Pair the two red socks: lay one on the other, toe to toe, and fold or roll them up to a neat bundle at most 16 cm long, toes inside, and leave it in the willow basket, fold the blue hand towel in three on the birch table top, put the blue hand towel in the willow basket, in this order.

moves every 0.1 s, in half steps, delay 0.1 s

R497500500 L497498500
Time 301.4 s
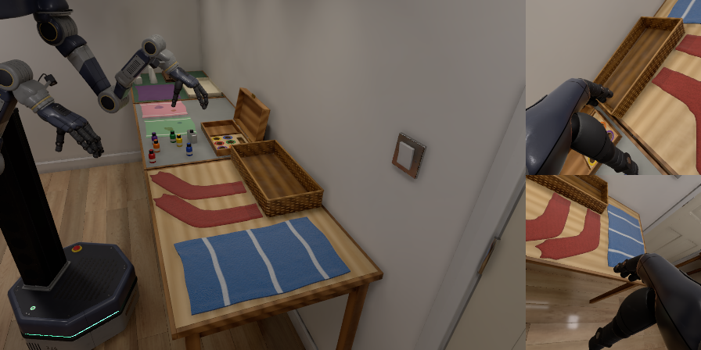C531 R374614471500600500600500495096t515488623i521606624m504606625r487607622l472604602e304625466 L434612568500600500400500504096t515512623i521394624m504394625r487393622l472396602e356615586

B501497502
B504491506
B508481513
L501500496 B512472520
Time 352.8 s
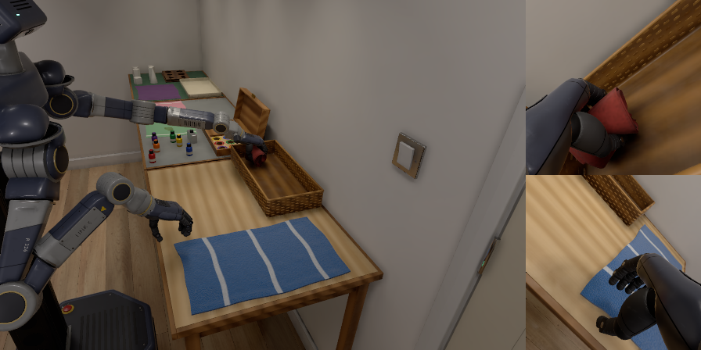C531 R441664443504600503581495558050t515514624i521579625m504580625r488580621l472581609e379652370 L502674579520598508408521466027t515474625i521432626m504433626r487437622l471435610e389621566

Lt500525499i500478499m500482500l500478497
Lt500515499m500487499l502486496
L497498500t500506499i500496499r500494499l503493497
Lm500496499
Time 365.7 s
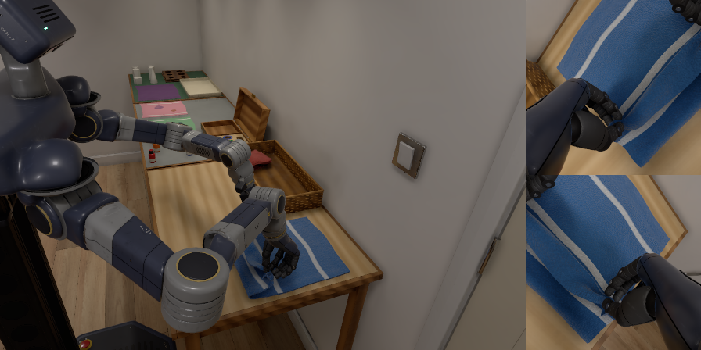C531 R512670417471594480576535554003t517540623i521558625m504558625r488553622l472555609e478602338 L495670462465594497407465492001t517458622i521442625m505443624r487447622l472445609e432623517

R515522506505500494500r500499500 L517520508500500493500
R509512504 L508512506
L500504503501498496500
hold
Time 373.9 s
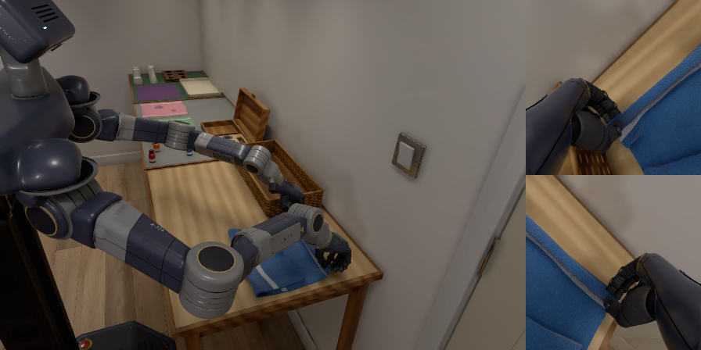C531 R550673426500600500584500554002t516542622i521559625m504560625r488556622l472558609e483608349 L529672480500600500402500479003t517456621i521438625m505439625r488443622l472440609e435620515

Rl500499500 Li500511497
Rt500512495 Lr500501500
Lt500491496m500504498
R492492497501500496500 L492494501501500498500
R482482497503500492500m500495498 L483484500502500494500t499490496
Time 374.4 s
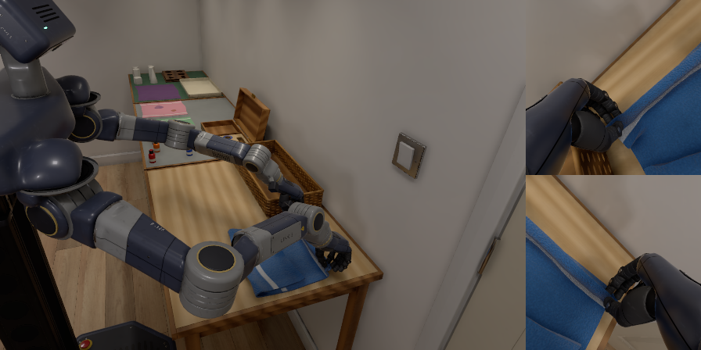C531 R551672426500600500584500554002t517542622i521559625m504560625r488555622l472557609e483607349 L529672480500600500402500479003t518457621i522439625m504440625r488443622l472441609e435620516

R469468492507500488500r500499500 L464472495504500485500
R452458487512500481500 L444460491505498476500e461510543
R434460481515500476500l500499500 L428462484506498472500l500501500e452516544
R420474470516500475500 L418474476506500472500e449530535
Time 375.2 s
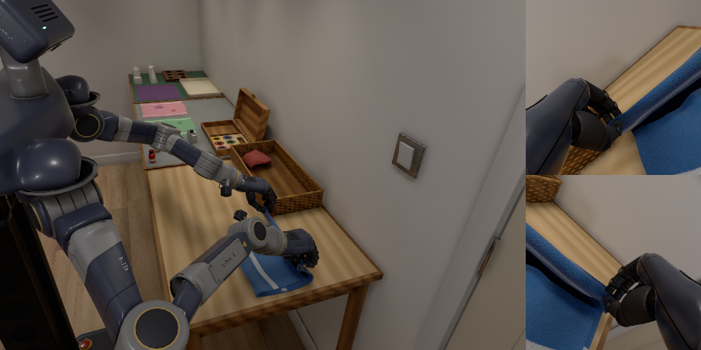C531 R528664419526595517580469552001t517543622i521559625m504559625r488555622l472556609e462618324 L506664473531595507407531479002t518456621i522438626m504440625r488444622l472442609e418629527

R447530478 L447530481500500500500e478526496
R459530482498500503500 L458532486501500506500
R470526487496500505500t500509497i500492497m500496499r500501500l500501500 L468528489500500507500t499494498i499510497m500503499r500499500l500499500
R480518490496500505500t499499500i500499499m500501500r500506500l500506500 L479518492498500506500t498504501i499504499m500499500r500495500l500494500
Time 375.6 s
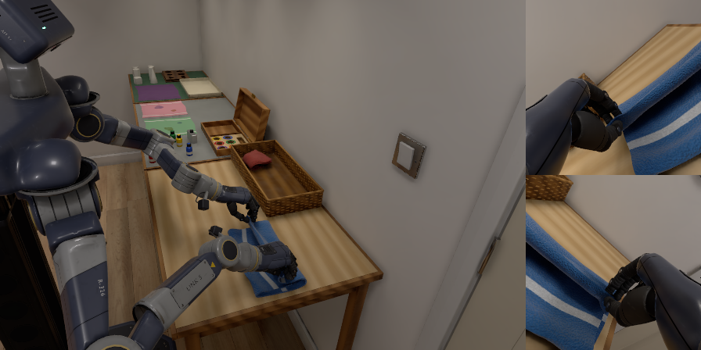C531 R517670414528594518579466551001t517543622i521559625m504559625r488555622l472556609e449627319 L494670468533594508408534479002t518456621i522438626m504440625r488444622l472442609e412636527

R486510495t499487502i500506500m500507500r500512500l500512500 L488510496t498515503i499497499m500494500r500491500l500493500
R492502497t498483502i500509500m500509500r500512500l500510500 L493504500t497518503i499494499m500492500r500491500l500489500
Rt499483502i500509500m500508500r500509500l501508500 Lt498518502i500493500r500492500l501492500
Rt499491501i500505500l501505500 Lt499509501l501494500
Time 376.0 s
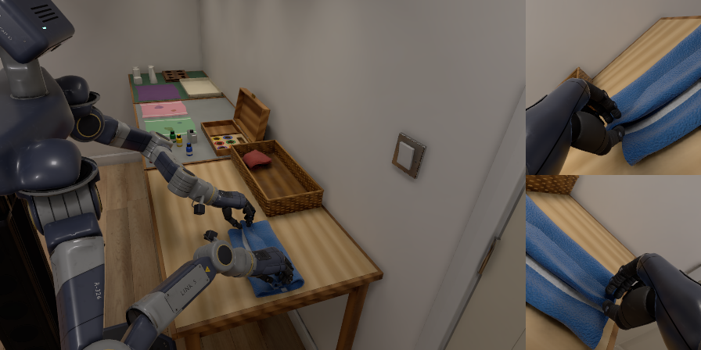C531 R514673413526595517580469552016t516534623i521564625m504565625r488565622l472566610e447628318 L491673467531595507407531479017t516467623i521436625m504435625r488436622l472435610e411637526

Rm500501500 Lt500503500
Lt500499500
Rt500501500
R506500502496500505500 L509498502499500504500
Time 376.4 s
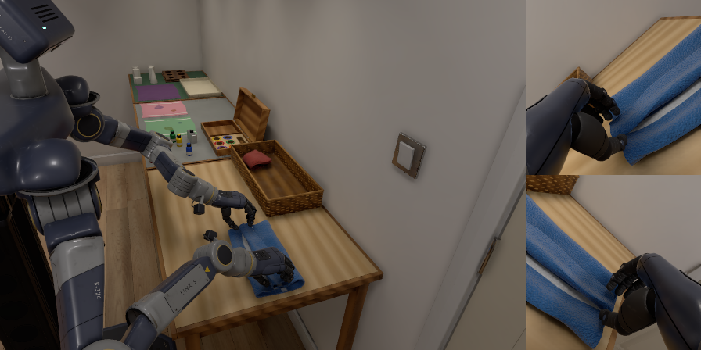C531 R514673413526595517580469552029t515524624i521569625m504569625r488569622l473571610e447627318 L491673467530595507407531479029t515475624i521431625m504431625r488431622l473429609e411637526

R517500508492498511500 L520498503498502513500
R531500515488496519500 L536500502496504522500
R540500520484496525500 L548500503494504528500e550462490
R534500518481496528500 L540502500493504532500
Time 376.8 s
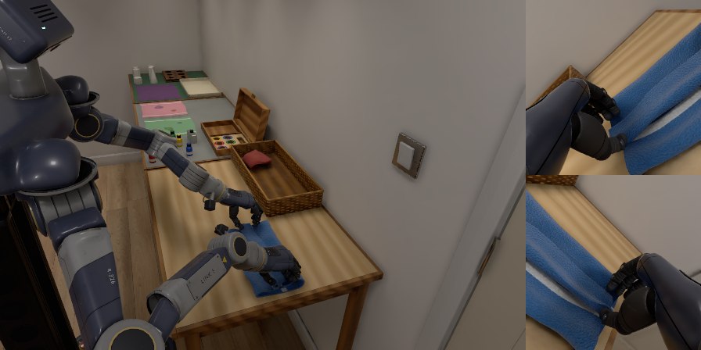C531 R518673414516598510581481555028t515525624i521569625m504569625r488569622l473571610e456620321 L496673467519598504404519480028t515475624i521431625m504431625r488431622l473429609e415635525

R518502513481498528500t500499500m500501500r500501500l500501500 L521504498492502534500t500501500m500499500r500499500l500499500
R493504502483500522500 L496504492493502530500
R472502491487500518500t500498500e518472513 L474502488495502521500r500499500
R456502485492500511500e501478496 L458502483498500513500
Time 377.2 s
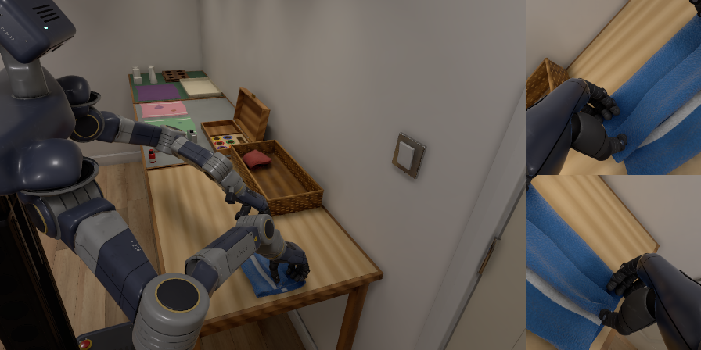C531 R520674416496600497582505557029t515525624i521569625m504569625r488570622l473572610e471606330 L499674466495600499402495482029t515475624i521431625m504431625r488431622l473429609e424628522

R447500481495500506500 L448500479498500509500
R444498478496500505500t501500500 L444500478498500506500e493506502
R444498478498500506500t500501500 L444498478499500504500e493506502
R444498478496500505500 L444498478499500504500e494506501
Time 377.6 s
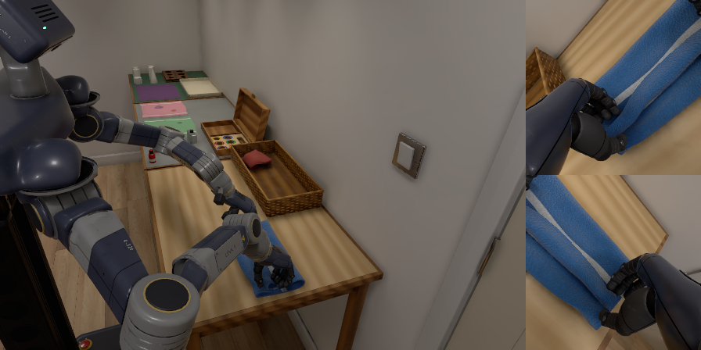C531 R509674411491599494582511557030t515524624i521569625m504569625r488570622l473572610e469603326 L488674461489599498402489482030t515476624i521431625m504430625r488430622l473428609e423629523

R444498478496500505500 L445498479501500506500
R450490480500500500500 L449492482500500503500
R460480483504500495500t500498500i500503500m500502500r500502500l500502500 L456482485501500496500t500502500i500497500m500498500r500498500l500498500
R478474493508496489500t500494500i500506500m500506500r500506500l500506500 L477474491502504484500t500506500i500493500m500494500r500494500l500494500
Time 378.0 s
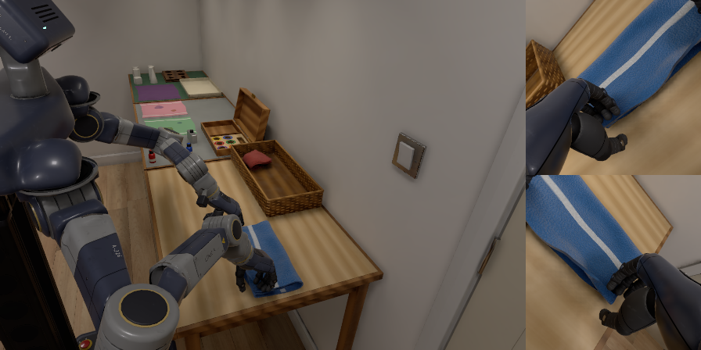C531 R498673406490599493582512556030t515524624i521569625m504569625r488570622l473572610e463602321 L477673457487599498403487482030t515476624i521431625m504430625r488430622l473428609e422631523

R497472508513490482500 L502472497502510477500i500494500
R514478518517484478500 L523478502503516472500
R524484525519480477500e478514489 L535484503503518470500e486488519
R525490523517482480500i500501500e486510492 L533488502502518474500
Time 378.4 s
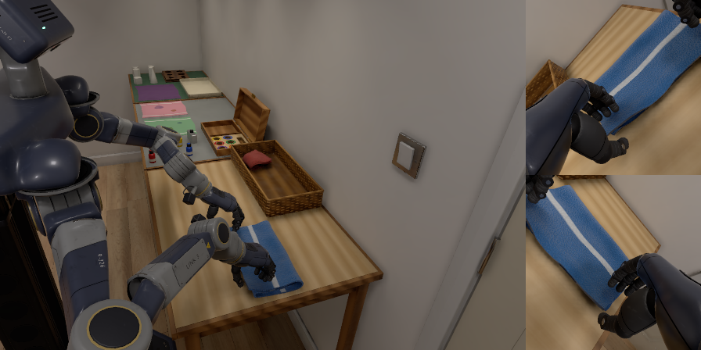C531 R499668408504600503577495564041t515519624i521575625m504575625r488575622l473578610e456604316 L479668456505600500401505490041t515481624i521425625m504425625r488425622l473423610e420631525

R518492519512486484500 L526492502502514481500
R510494510507492490500 L514496501501508488500
R502498504
hold
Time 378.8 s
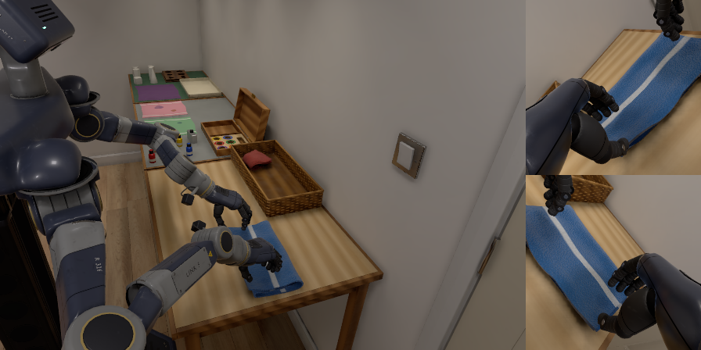C531 R503667412513598512570483570042t515518624i521575625m504575625r488576622l473578610e454606314 L485667456518598501402518499042t515481624i521425625m504424625r488424622l473423610e417629528

hold
R496510499500502500500 L496510502500502500500
R491522498500504500500 L494524501
R488536496500504500500 L494536498500504500500
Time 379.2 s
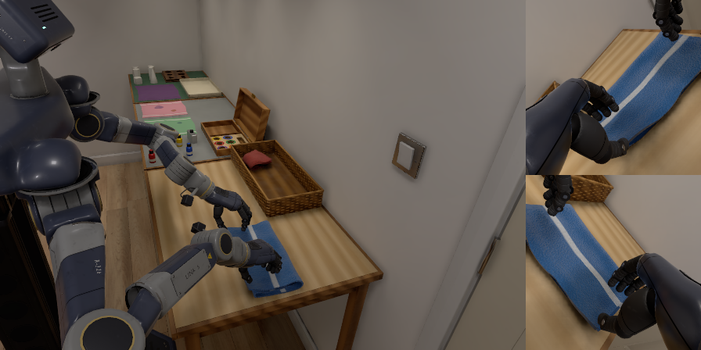C531 R503668412513598512570483569042t515518624i521575625m504575625r488576622l473578610e453607314 L485668456517598500402517500042t515481624i521425625m504424625r488424622l473423610e417630528

R486542495500504500500 L494542498500504500500
R490538497 L496538499
R493530500 L497530500498502499500e492508501
R497520500 L497520500
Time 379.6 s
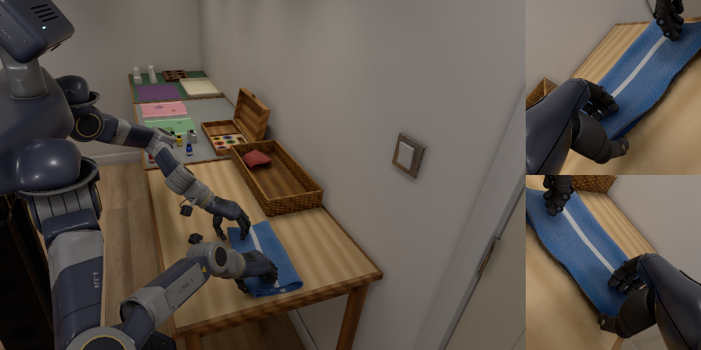C531 R501677411513599512572483567042t515518624i521575625m504575625r488576622l473578610e449616315 L484677456517598500402517502042t515481624i521425625m504424625r488424622l473423610e414634527

R499512502t500502500i500497500m501497500r500498500l500498500 L499510502500500500500t500498500i500503500m500503500r500502500l500502500
Rt501507499m501499500r500495500l500495500 L499506502t501495500m500501500r500505500l500505500
R500508503t501515497i500494499m500497499 L502506501t501489498i500505499m500502499r500505500
R503506502t502521495i499491498m500495499r500496500l500496500 L504506501t502483497i499508499m500504499r500504500l500504500
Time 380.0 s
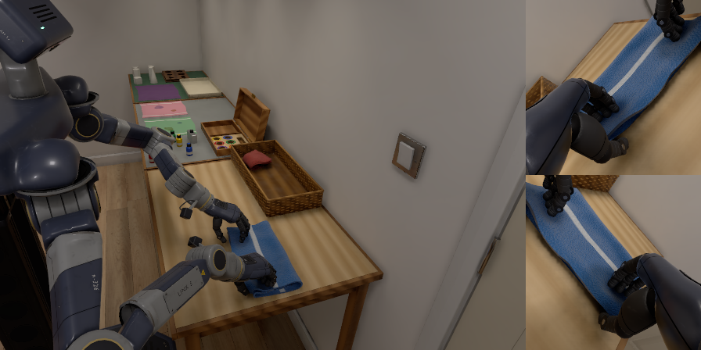C531 R501678411513598512572483567038t515521624i521574625m504574625r488573622l473575610e448618315 L484678456518598499402518502039t515480624i521426625m504426625r488427622l473426610e413634528

R503504502t502517496i499491498r500497500 Lr500503500l500503500
R502502501t501511498i499492499m500496500r500497500l500497500 L502502501t501488498i499509499m500504500r500503500
Ri500493499m500496500r500497500l500496500 L500502500t500491498i500509498m500505500r500503500l500504500
R500502500t500504499i500492499m500496500r500497500l500496500 L500502500t500492498i500509498m500505500r500504500l500504500
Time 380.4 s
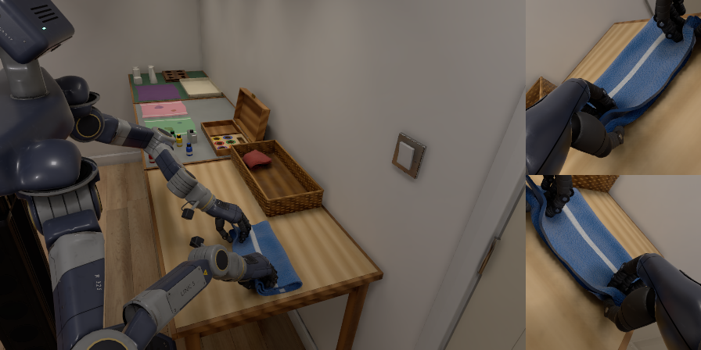C531 R502679412513598512572482567013t517540620i521568624m504569624r488568621l473571610e449619315 L485679456518598499402518502016t517463621i521433625m504430624r488432622l473429610e413634528

R502504501t500505499i500492499m500495500r500496500l500496500 L502502501t500493498i500508498m500505500r500504500l500505500
R502504501i500492499r500496500l500497500 L502502501i500507499m500505500r500504500
R500502500t500505499m500496500l500497500 L502502501t500495499i500507499r500504500l500503500
R500504500t500506498i500492498m500496499r500497500l500497500 Lt500494498i500507498m500504499l500503500
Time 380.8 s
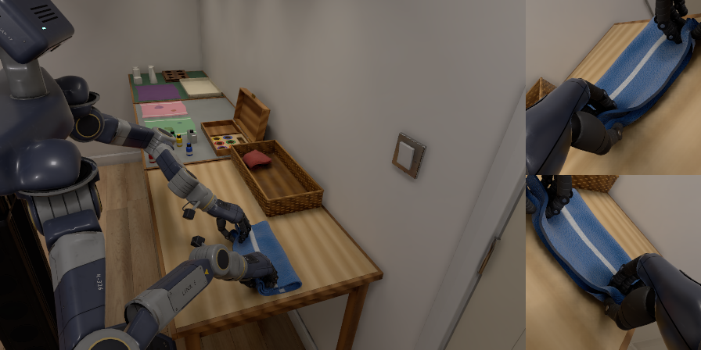C531 R502679413513598512572482567009t517541621i521564624m504565624r488564622l472566610e450619316 L486679456518598499402518502008t517459621i521437624m504435624r488436622l472434610e414634527

R502504501t500507498m500496499r500497500l500497500 L502504501t500493498i500507498m500504499r500503500l500503500
Rm500496499r500497500 L502504501t500492497i499508498m500504499r500503500
R502504501 L502502501
Rt500508497i499492498r500498500l500499500 L502504501l500501500
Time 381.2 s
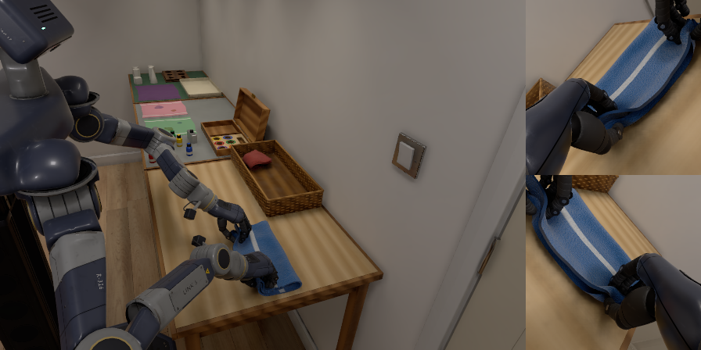C531 R503679413513598512572482567007t517541621i521563624m504563624r487562622l472563610e450619316 L486679456518598499402518502006t517459621i521439624m504437624r488439622l472438610e414634527

R502504501m500497499l500499500 L502504501t500491497m500504500r500502500l500501500
Rm500497500 Li500508498l500502500
R500502500r500499500l500499500 L502502501t500490497r500502500
R503496500t501509497i500492498m500497500r500499500 L503496502m500504499
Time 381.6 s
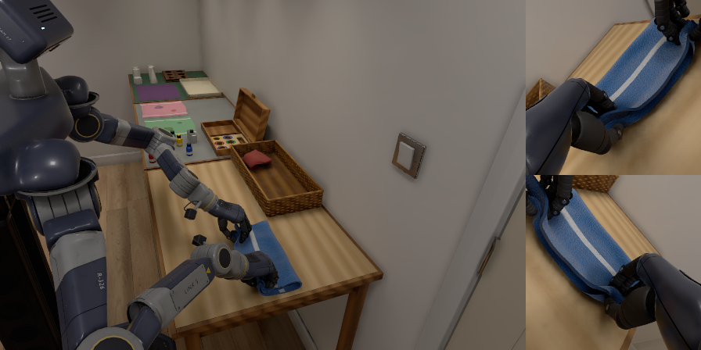C531 R503679413513598512572482567006t516541621i521562624m504562624r487560622l472562610e451619317 L487679456518598499402518502006t517460621i520439624m504438624r488440622l472439610e414634527

R506488502l500499500 L505488504t500489496i500508497r500502500l500501500
R512476504m500497499r500498500l500499500 L509476504t500489496i500509497m500504499r500502500l500502500
R512466507t501510497i500491498m500496499l500498500 L512466507
R508468506 L509468504
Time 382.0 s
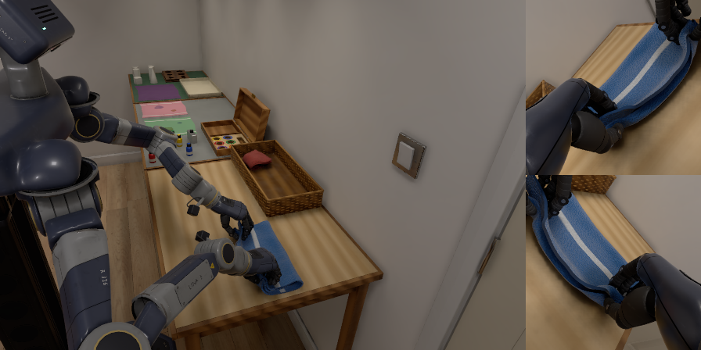C531 R505675414513598512572483567005t516541621i521562625m504561624r487559622l472561610e453617317 L489675457517598500402517502005t517459622i521439625m504439625r488442622l472441610e416632527

R505478504r500499500 L505478504t500488496i500510497m500505498r500501499e509482504
R502488501t501511496i499490497m501495499r500498500l500498500 L502488501
Ri499489497
R499498502t501512496 Lt500488495i499511497r500501500l500501500
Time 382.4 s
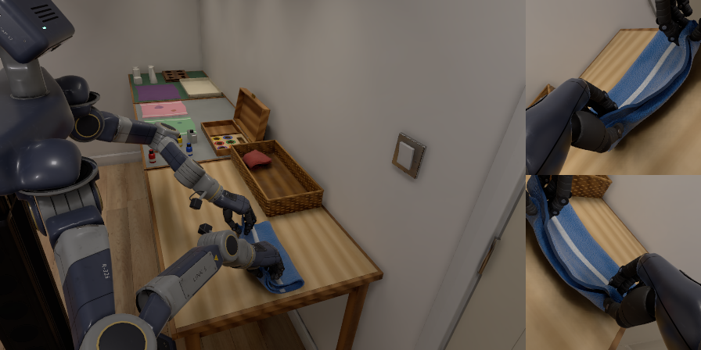C531 R506671414513599512572483567005t516541622i521562625m504560625r487557622l472559610e455613317 L490671457517598500402517502005t517459622i521439625m504439625r488443621l472442610e418629528

Rr500499500
R499496502t501513495m500495498r500499500l500499500 L499496502r500502500
R503486502499500502500t501513495i499488496r500498500e515478504 L503486502499500502500t500487495m501505498
R509472504498500503500e527458507 L511472506499500504500
R520452507494502505500e539438514 L520452510501500508500
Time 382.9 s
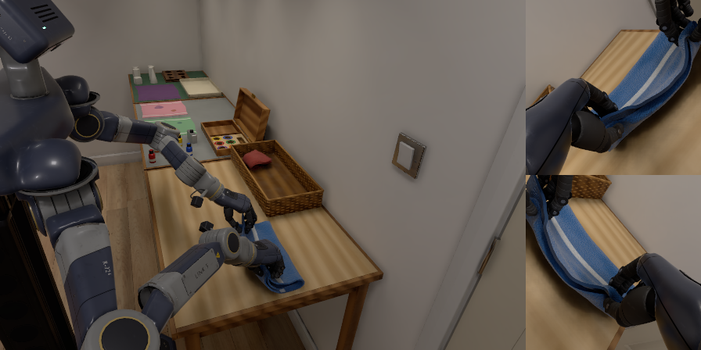C531 R507669415512599511572484567004t516541622i521561626m504560625r487555622l472557610e456611318 L491669457516599499401516502005t517460622i521440625m504440625r487444622l472443610e418628528

R529434511491502508500i500488496e550420527 L528434513502500511500i500511496m500505498l500501500
R532420517490500510500t501514495e547414530 L531420515500500513500e523468499
R530414520491500508500e539422534 L530414517500500513500e532442497
R523408527494500508500m500494498l501499500e532432534 L523410522500500510500e529426504
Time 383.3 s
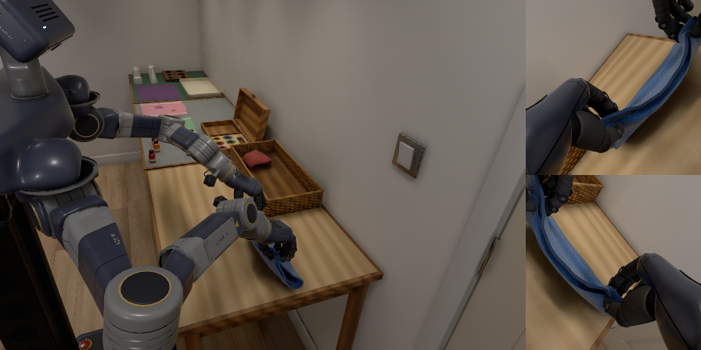C531 R514655417506600505573493568004t516541623i521561626m504560625r487555622l472557610e465595322 L497655460508600499400508502005t517460623i521440625m504440625r487445622l472443610e424620527

R515406534496500505500i499488496e528446536 L519406532501500506500
R512408544e529458539 L513410542
R511420553r500499500e535488543 L509418554r500501500
R513442567502500497500t501515494 L512442568499500494500
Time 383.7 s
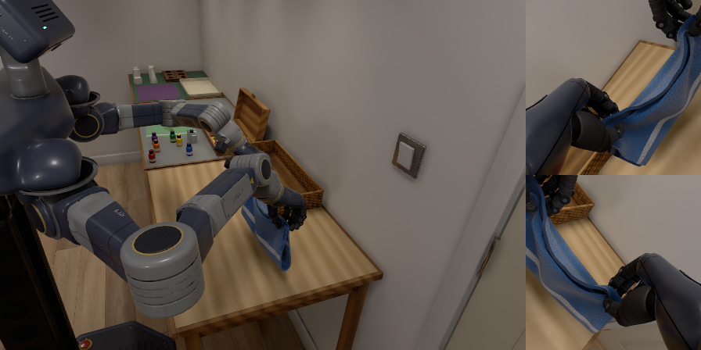C531 R518635425503600502573496568004t516541623i521561626m504559625r487555622l473556610e472583330 L501635468504600500400504502005t517460623i521440625m504440625r487445622l472444609e428606529

R516466579505500494500 L515464581499500492500
R518482590506500492500 L516482592499500492500
R516492596508500493500e540498577 L517492598500500490500
R516496596508500493500 L516498599500500490500m500505498
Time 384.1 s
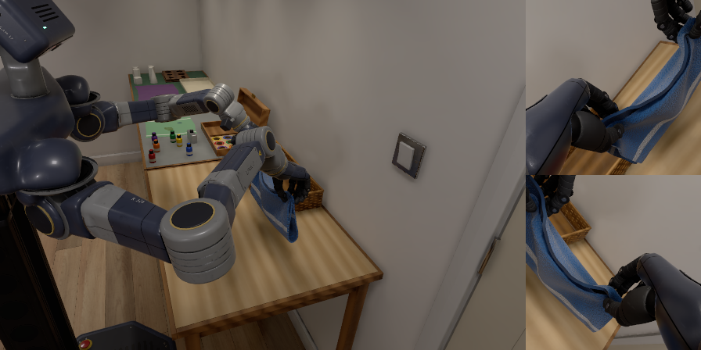C531 R521628443506600506573491568004t516541623i521561626m504559625r487554622l473556610e480582343 L505628486509600499400509502005t517460623i521440625m504440625r487445622l472444609e420605536

R517496595506500492500i499487496 L517496598500500490500e458514523
R517496595506500492500 L517496595500500490500e460510520
R517496595507500490500 L516496596500500490500
R518496596509500492500l500499500 L517496598500500490500
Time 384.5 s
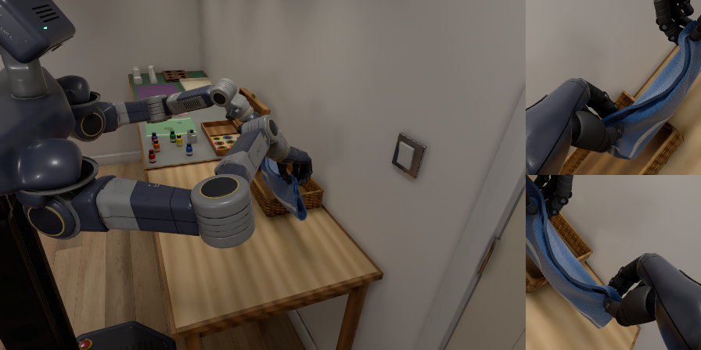C531 R526628465511599510572485567004t516541623i521561626m504559625r487554622l473556610e487583361 L510628507516599499401516502005t517460623i521440625m504440625r487445622l472444609e410608541

R518496596508500493500e510512590 L517496598501498488500
R517496595506500492500e503506590 L518496596501498488500
R518496593507500490500e498508590 L517496595500500490500t500486495
R518496593509500492500e492514591 L517496595500500490500
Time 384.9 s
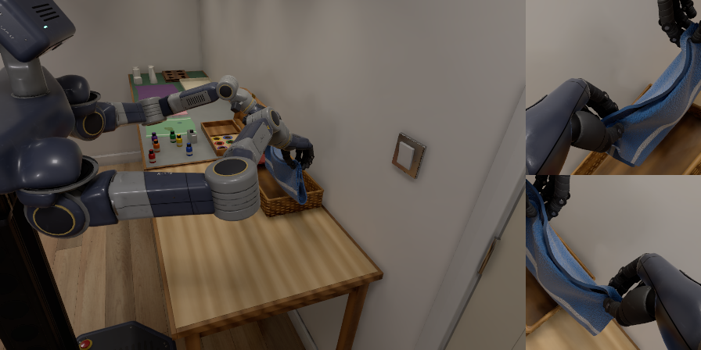C531 R530627487517597515571478567004t516541623i521561626m504559625r487554622l473555610e489585380 L514627529524597499403524502005t517459622i521440625m504440625r487445622l472444609e405611543

R519498592509502492500m500494497e485514594 L517496595500500490500
R518502586506502492500 L519502589500500490500i499512496
R519510579506500492500 L518510580502500491500m500506498
R518524566508500493500 L518524566502500491500
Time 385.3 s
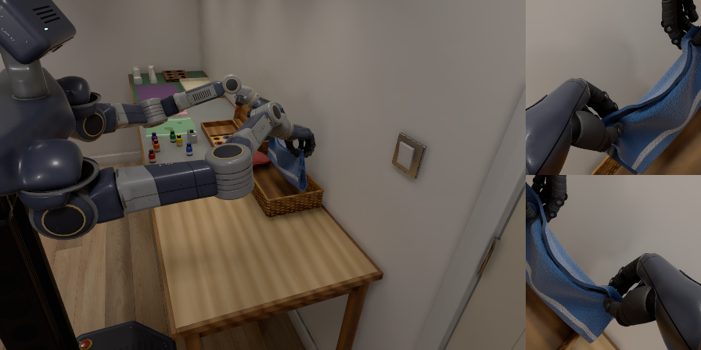C531 R534628507521596520570471565004t516542623i521561626m504559625r487554622l473555610e486587400 L518628550530595499405530502004t517459622i521439626m504440625r487445622l472444609e405612543

R519536552506500495500 L516534552r500501500
R517548535504500495500 L513548537501500496500e517512488
R511556523 L509556522l500501500
R504562508 L503562510
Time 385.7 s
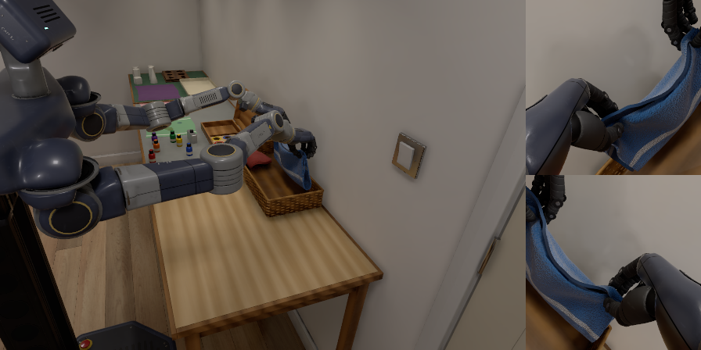C531 R538637518524594522569467564004t516542623i521561626m504559625r487554622l473555610e481594414 L522637561534594499406534502004t517459623i521439626m504440626r487445622l472444609e408615540

R497566498 L498566499
R487566490500500500500 L489564492502498501500
R477564488498500503500e500522500 L477560488502498504500
R468558483495500506500 L466556485501500508500
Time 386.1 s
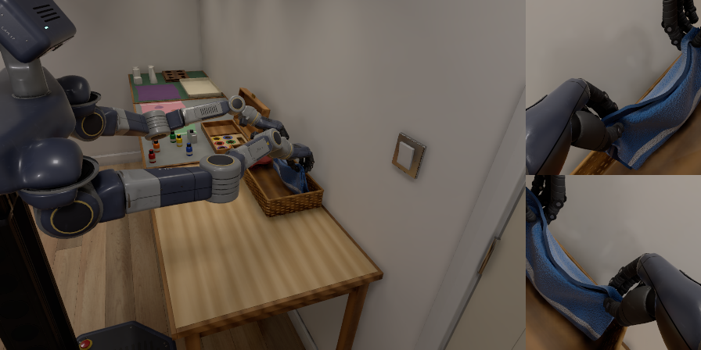C531 R537651519524595522569467564004t516542623i521561626m504559625r487554622l473555610e479601416 L521651561533594499406533502004t517459623i521439626m504440626r487445622l472445609e408622538

R462552484492500507500 L462554484500500510500e476522499
R462548484492500507500 L463550483500500510500e477516501
R464546485494500508500 L466546485500500510500
R469540485495500506500 L470540487500500510500
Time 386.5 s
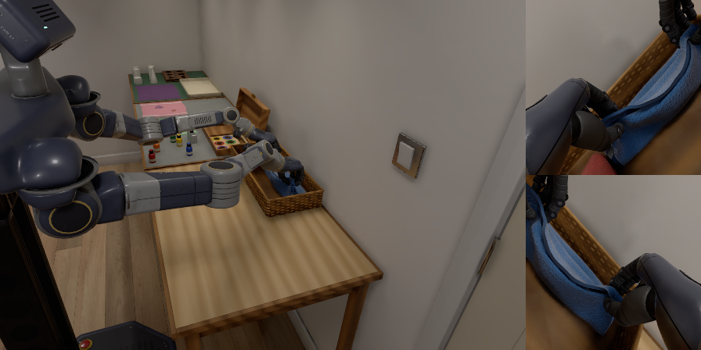C531 R529663516519597517571474566004t516541623i521561626m504559625r487554622l473555610e479604415 L513663558526597500404526502004t517459623i521439626m504440626r487445622l472445609e402628538

R471536486495500506500 L472534487501500508500
R474532488495500506500 L474530488501500508500t500486494m501506497
R476530489494500505500m501494498 L477528488500500507500
R480522490495500504500t500506497i500493497m501499499r500504500l499505500 L482522491499500504500t500494497i499507497m500502498r500496500l500495500
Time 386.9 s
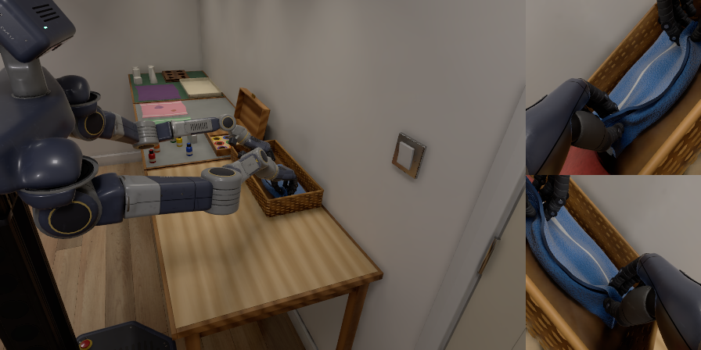C531 R524671513514598514572480567004t516541623i521561626m504559625r487554622l473555610e480608413 L507671556520598500402520502004t517459623i521440626m504440625r487445622l472445609e397631537

R488514493498500503500t499492501i500503499m500507500r500508500l500509500 L488514493499500504500t498508501i500496500m500493500r500488500l500488500
Rt499482501i500510499m500512500r500518500l498516500 L494506495t498518502i500489500m500488500r500484500l500484500
R497500498t499480502i500511500m500512500r500515500l501511500 Lt498519502i500488500m500488501l500489500
Rt499483501i500509500l501509500 Li500489500r500492500l501491500
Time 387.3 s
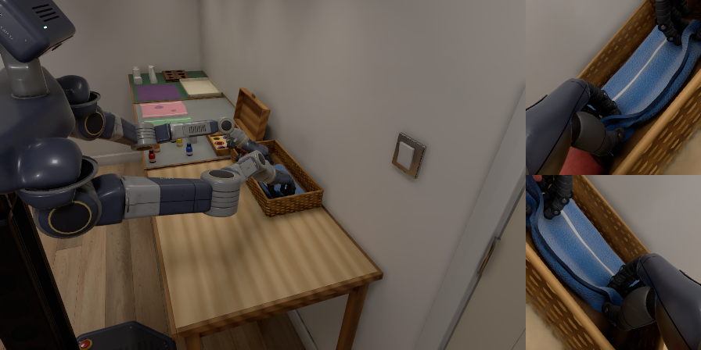C531 R521674513513599512572483567021t515531624i521567625m504567625r487566622l472567610e479609413 L505674555517598499402517502022t515470624i521434625m504432625r487433622l472432610e396633537

Rt500493500i500504500m500503500l501506500 Lt500506500i500493500m500497500
Rt500499500i500501500 Lt500501500i500497500
Li500501500
R499498494 L500496497
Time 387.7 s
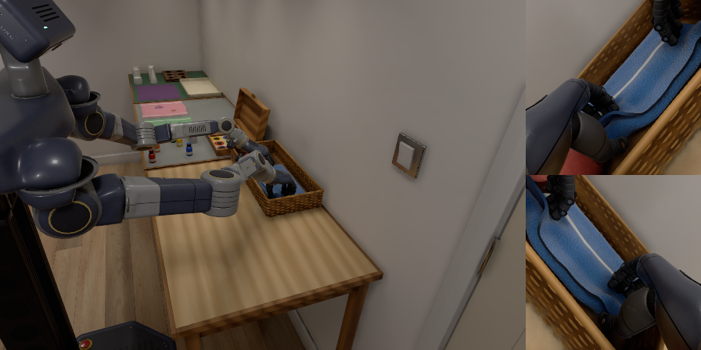C531 R521674513513599512572483567037t515520624i521573625m504572625r487572622l473575610e479609413 L505674555517598499402517502038t515479625i521425625m504427625r487427622l473425610e396633537

R499496494t500501500 L499496494i500502500
R499496494 L499496494
hold
hold
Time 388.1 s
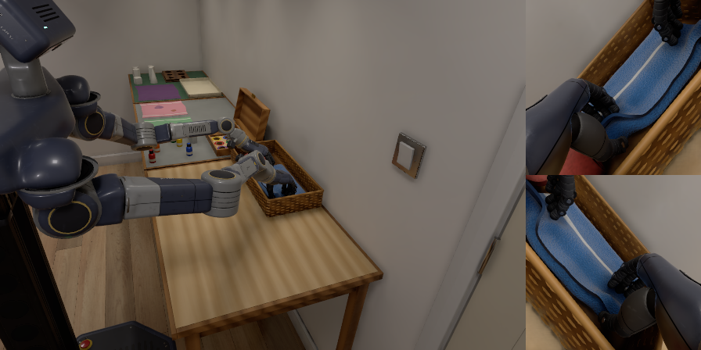C531 R521674512513599512572483567036t515521624i521573625m504572625r487572622l473575610e480609413 L505674555517598499402517502036t515479625i521428625m504427625r487427622l473425610e396633537

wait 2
R497494498t500498500i500501500m500502500r500503500l500502500 L498494499t500502500i500498500m500498500r500498500l500498500
R497490498 L497488498
R498480496 L497478498
R496468495i500501500 L498466496
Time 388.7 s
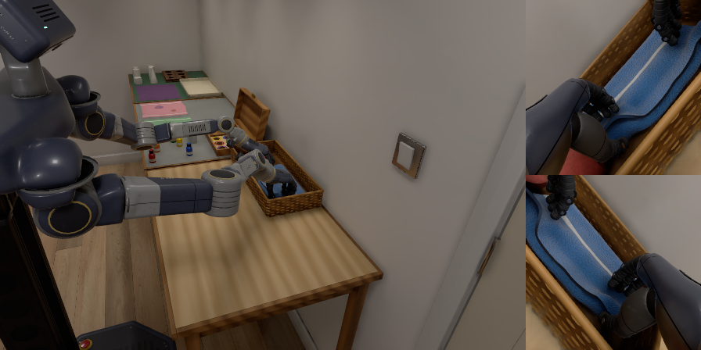C531 R521673512513599512572483567039t515520624i521574625m504574625r487575622l472576610e480609413 L505673555517598499402517502039t515480625i521426625m504426625r487426622l473424610e396632537

R495450496 L496450495e500478513
R495436496 L494436495e500470517
R490426493e509458492 L489426494e497468518
R480424490t500496500i500504500m500504500r500504500l500504500 L482424491t500504500i500496500m500497500r500496500l500496500e492470517
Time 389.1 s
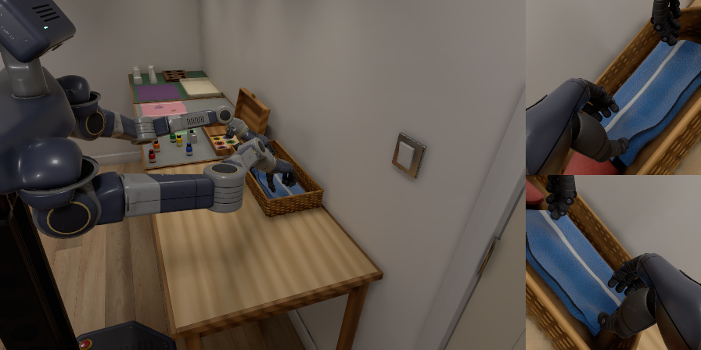C531 R521661512513598512572483567040t515519624i521574625m504574625r487575622l472577610e482604411 L504661554517598499402517502040t515481625i521426625m504425625r487425622l473424610e395628540

R460436483499500502500t500490500i500510500m500510500r500510500l501508500 L460436483500500503500t500510500i500490500m500490500r500490500l500493500e475480517
R436450475498500503500 L437450474e456492515
R418462469496500505500l500506499 L419462468499502504500l500494500
R407468464495500504500 L407470464500502507500l500496499
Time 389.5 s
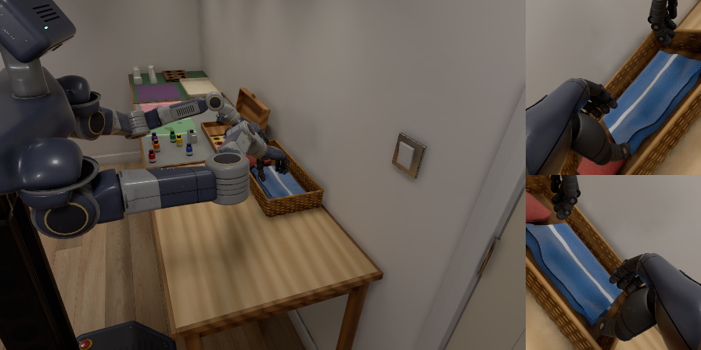C531 R510649508511599511572484567057t515511624i521583625m504583625r487584622l473584610e484595406 L494649550516599500401516502057t515489625i521417625m504417625r487417622l473417610e388624543

R404474461495500504500e506474482 L403474463500500507500
R404476461496500505500e503474490 L404474461501500506500
R407476464496500505500e500474493 L409476462501500506500l500499500
R415478467496500505500e498480499 L416480465498500506500
